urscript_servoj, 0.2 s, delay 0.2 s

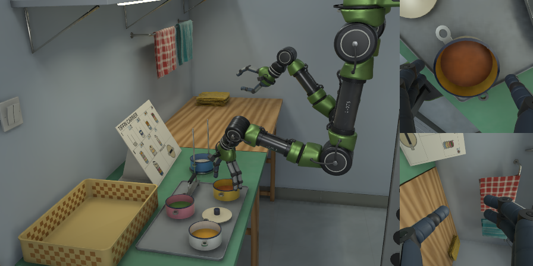R joints 0 5 136 0 -104 0, 598 -222 361, 97 0 -23, 23 0 97, 49, tips 0 -34 145, 12 33 146, -12 33 146. L joints 3 -1 108 21 -73 147, 511 207 72, 0 0 -100, 87 -50 0, 116, tips 0 67 147, 12 -67 147, -12 -67 147. Torso joints 666. Base. Camera -44 1571 787, 41 -85 -33, -91 -42 -4
servoj([0.0004, 0.0879, 2.3779, -0.0014, -1.8210, 0.0024]) # right
rq_move(155) # right
set_thumb([0.000, -0.034, 0.145]) # right
set_index([0.012, 0.033, 0.146]) # right
set_middle([-0.012, 0.033, 0.146]) # right
servoj([0.0556, -0.0204, 1.8894, 0.3740, -1.2754, 2.5638]) # left
rq_move(19) # left
set_thumb([0.000, 0.067, 0.147]) # left
set_index([0.012, -0.067, 0.147]) # left
set_middle([-0.012, -0.067, 0.147]) # left
set_torso([0.666])
set_base([0.000, 0.000, 0.0000])

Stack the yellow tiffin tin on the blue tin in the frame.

rq_move(154) # right
set_index([0.012, 0.034, 0.147]) # right
set_middle([-0.012, 0.034, 0.147]) # right
servoj([0.0538, -0.0336, 1.8044, 0.3848, -1.1811, 2.5270]) # left
rq_move(50) # left
set_thumb([0.000, 0.061, 0.147]) # left
set_index([0.012, -0.059, 0.148]) # left
set_middle([-0.012, -0.059, 0.148]) # left
